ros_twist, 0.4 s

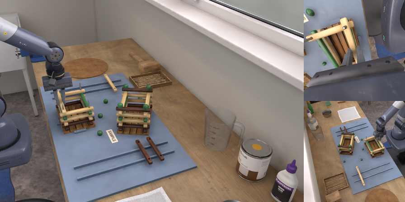R 326 46 123, 0 0 -100, -100 0 0, 15. Base. Camera 237 -1071 794, 36 77 -53, 91 -41 2

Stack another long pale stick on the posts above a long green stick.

twist: {linear: {x: 0.000, y: 0.002, z: -0.006}, angular: {x: 0.00, y: 0.00, z: 0.00}}
gripper: {position: 0.000}
cmd_vel: {linear: {x: 0.000, y: 0.000}, angular: {z: 0.000}}
